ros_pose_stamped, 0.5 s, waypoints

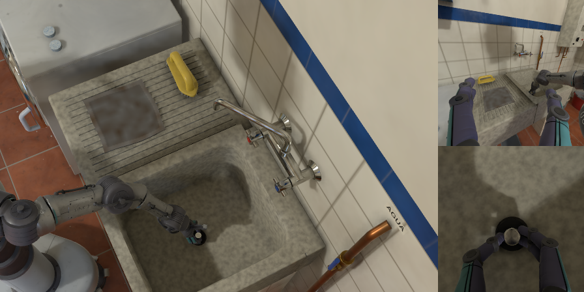R 235 -555 24, 9 -41 -91, -97 -25 2, 16, tips 0 -13 96, 8 14 97, -8 13 97. L 281 77 513, 31 -95 -7, -95 -31 -6, 83, tips 0 50 96, 8 -49 97, -8 -49 97. Camera -224 -692 1738, 41 9 -91, 31 -95 5
right_pose: {position: {x: 0.2347, y: -0.5552, z: 0.0241}, orientation: {x: 0.774, y: -0.595, z: 0.164, w: 0.141}}
right_gripper: {position: 0.0157}
right_thumb: {thumb_x: 0.0000, thumb_y: -0.0135, thumb_z: 0.0960}
right_index: {index_x: 0.0076, index_y: 0.0140, index_z: 0.0970}
right_middle: {middle_x: -0.0076, middle_y: 0.0131, middle_z: 0.0967}
left_pose: {position: {x: 0.2812, y: 0.0775, z: 0.5127}, orientation: {x: 0.579, y: -0.447, z: 0.565, w: 0.382}}
left_gripper: {position: 0.0832}
left_thumb: {thumb_x: 0.0000, thumb_y: 0.0500, thumb_z: 0.0960}
left_index: {index_x: 0.0076, index_y: -0.0494, index_z: 0.0967}
left_middle: {middle_x: -0.0076, middle_y: -0.0494, middle_z: 0.0967}

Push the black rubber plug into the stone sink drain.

right_pose: {position: {x: 0.2344, y: -0.5590, z: 0.0176}, orientation: {x: 0.775, y: -0.586, z: 0.155, w: 0.181}}
right_gripper: {position: 0.0243}
right_thumb: {thumb_x: 0.0000, thumb_y: -0.0174, thumb_z: 0.0960}
right_index: {index_x: 0.0076, index_y: 0.0175, index_z: 0.0970}
right_middle: {middle_x: -0.0076, middle_y: 0.0166, middle_z: 0.0967}
left_pose: {position: {x: 0.2812, y: 0.0779, z: 0.5131}, orientation: {x: 0.579, y: -0.447, z: 0.565, w: 0.382}}
